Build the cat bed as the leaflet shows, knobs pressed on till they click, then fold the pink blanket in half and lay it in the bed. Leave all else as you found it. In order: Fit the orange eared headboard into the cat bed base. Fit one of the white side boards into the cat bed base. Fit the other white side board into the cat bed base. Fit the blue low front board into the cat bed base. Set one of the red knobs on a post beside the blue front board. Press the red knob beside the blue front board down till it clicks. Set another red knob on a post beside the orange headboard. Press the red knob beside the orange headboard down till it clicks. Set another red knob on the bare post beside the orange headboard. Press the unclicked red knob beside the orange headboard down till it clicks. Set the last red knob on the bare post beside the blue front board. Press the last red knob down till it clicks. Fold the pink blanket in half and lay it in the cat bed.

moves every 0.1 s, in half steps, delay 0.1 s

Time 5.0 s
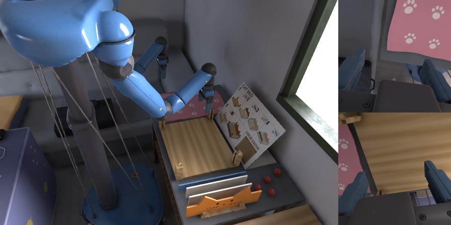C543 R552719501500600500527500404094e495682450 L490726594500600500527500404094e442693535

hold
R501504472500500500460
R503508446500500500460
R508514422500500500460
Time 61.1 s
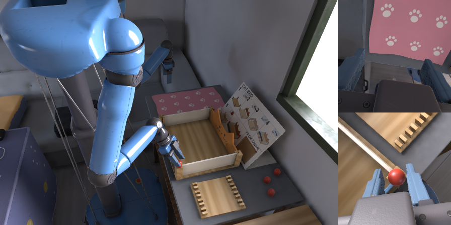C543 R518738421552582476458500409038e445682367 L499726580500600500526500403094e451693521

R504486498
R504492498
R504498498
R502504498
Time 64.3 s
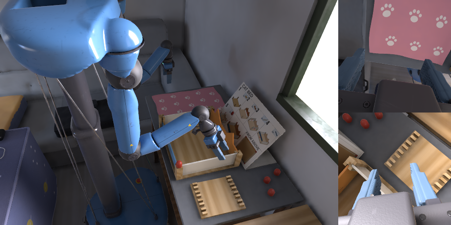C543 R569717416552582476459500409050e464694404 L499726580500600500526500403094e451693521

R534488497
hold
R500498500
hold
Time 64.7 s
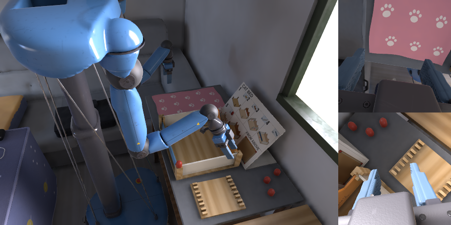C543 R575715415552582476458500409050e473694407 L499726580500600500526500403094e451693521

R500500500
R500504500 L500502500
R500512500e498512500 L500512500e500512500
R500524500e498526500 L500526500e500526500
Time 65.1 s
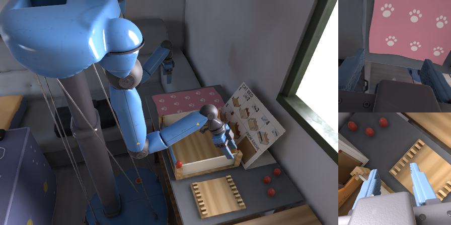C543 R575715415552582476458500409050e473694407 L499726580500600500526500403094e451693521

R500536500e498538500 L500536500e500538500
R500546500e496542498 L500546500e498542498
R500554500e494542498 L500552500e498542498
R500548500e496540498 L500546500e498540498
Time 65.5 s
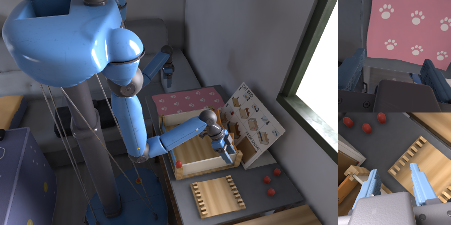C543 R575725415552582476459500409050e472701407 L499736580500600500526500403094e450700521

R500536500e498540500 L500536500e500540500
R500534500e500540500 L500536500e500540500
R500538500e498540500 L500538500e500540500
R500540500e498540500 L500540500e500540500
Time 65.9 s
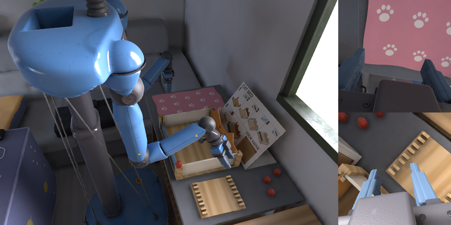C543 R575734416552582476459500409050e472710407 L499745580500600500526500403094e450709521

R500540498e498540500 L500540500e500540500
R500538498e498540500 L500538500e500540500
R498538500e498540500 L500538500e500540500
R498538500e498540500 L500538500e500540500
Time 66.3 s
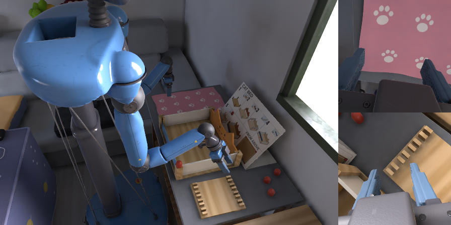C543 R575743415552582476458500409050e472719407 L499754580500600500526500403094e450718521

R500538500e500540500 L500538500e500540500
R500538500e500540500 L500538500e500540500
R500532500e502540500 L500532500e502540502
R500520500e504534502 L500520500e502534502
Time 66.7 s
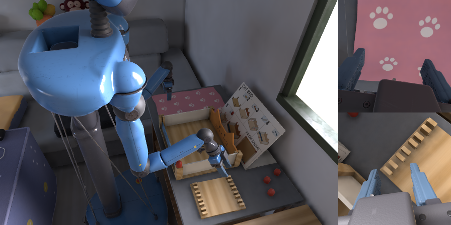C543 R575750415552582476458500409050e472728407 L499761580500600500526500403094e450727521

hold
hold
hold
L498502498
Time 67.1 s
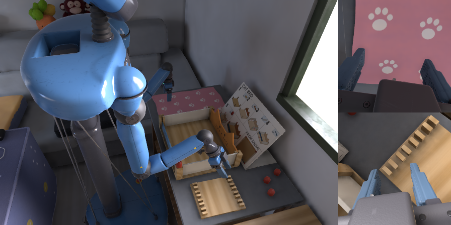C543 R575752415552582476458500409050e473732407 L499764580500600500526500403094e451731522

hold
R502496500 L500500500
R508478500500498498500
R520464501500496498500
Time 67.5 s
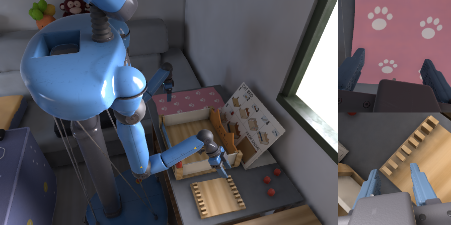C543 R575752415552582476459500409050e473732407 L499764580500600500526500403094e451731521

R550474503498488498500
R578492504498480498500
R596502505498474496500
R604504505500472494500
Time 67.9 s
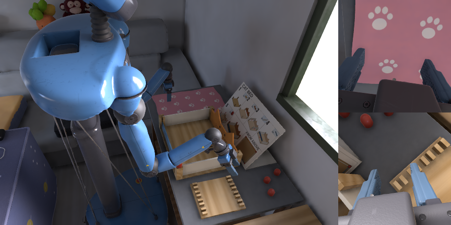C543 R588747416556581482469500405050e482731409 L499764580500600500526500403094e451731521

R604504507500472494500
R604504507498472494500
R604506507500472494500
R604506507500472494500
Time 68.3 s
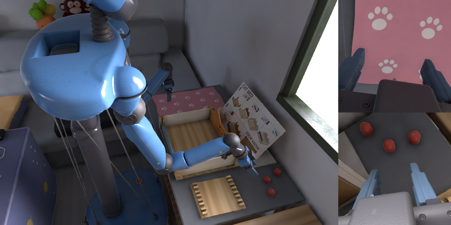C543 R611749417562579494490500401050e497727410 L499764580500600500526500403094e451731521

R604506505500472494500
R604506509500472494500
R597504525502472494500
R589508538502474494500
